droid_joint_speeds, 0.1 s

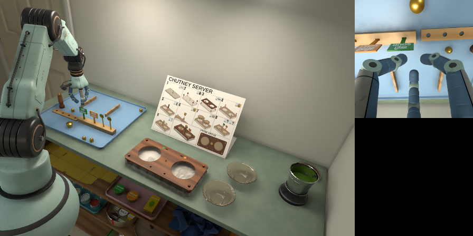R joints -31 40 88 -4 48 -26, 473 291 121, 0 -1 -100, 50 86 -1, 26, tips 0 -22 147, 18 11 147, -18 11 147. Torso joints 308. Base. Camera -316 -653 831, 74 36 -56, 48 -88 7

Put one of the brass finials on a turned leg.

[-0.23, 0.45, -0.65, 0.05, 0.15, -0.28, 0.81, 0.000, 0.000, 0.000, 0.000, 0.000, 0.000, 0.000, 0.000, 0.000, 0.000, 0.000, 0.000, 0.00]
